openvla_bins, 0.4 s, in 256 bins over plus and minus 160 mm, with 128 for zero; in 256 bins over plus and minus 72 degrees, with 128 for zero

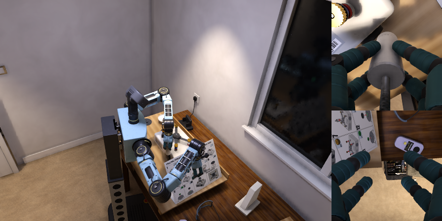R 162 368 1519, -2 80 60, 46 54 -71, 38, tips 19 -27 131, 19 28 131, -19 27 131, -19 -27 131. L 18 269 1889, -1 80 60, -20 58 -79, 12, tips 19 14 129, 19 -15 130, -19 -15 130, -19 14 130. Base. Camera 1607, 3 -80 -60

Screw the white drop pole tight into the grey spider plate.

128 128 128 128 128 128 89 128 128 128 128 128 128 128 128 128 128 128 128 132 101 141 130 71 84 0 128 128 128 128 128 128 128 128 128 128 128 128 128 128 128
